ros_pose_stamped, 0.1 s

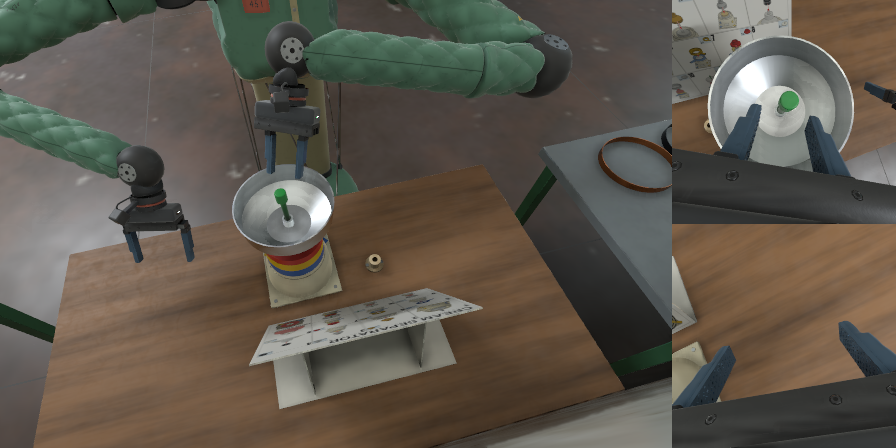R 678 -348 184, 53 -9 -84, -18 -98 0, 110. L 650 -36 374, 51 -23 -83, -43 -90 -1, 47. Camera 1131 -1 895, -54 6 -84, 18 98 -4
right_pose: {position: {x: 0.6779, y: -0.3478, z: 0.1836}, orientation: {x: 0.955, y: -0.086, z: 0.282, w: 0.023}}
right_gripper: {position: 0.1098}
left_pose: {position: {x: 0.6500, y: -0.0358, z: 0.3736}, orientation: {x: 0.933, y: -0.211, z: 0.286, w: 0.060}}
left_gripper: {position: 0.0475}

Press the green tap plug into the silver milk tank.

right_pose: {position: {x: 0.6786, y: -0.3476, z: 0.1831}, orientation: {x: 0.955, y: -0.086, z: 0.282, w: 0.024}}
right_gripper: {position: 0.1100}
left_pose: {position: {x: 0.6416, y: -0.0058, z: 0.3891}, orientation: {x: 0.938, y: -0.190, z: 0.284, w: 0.056}}
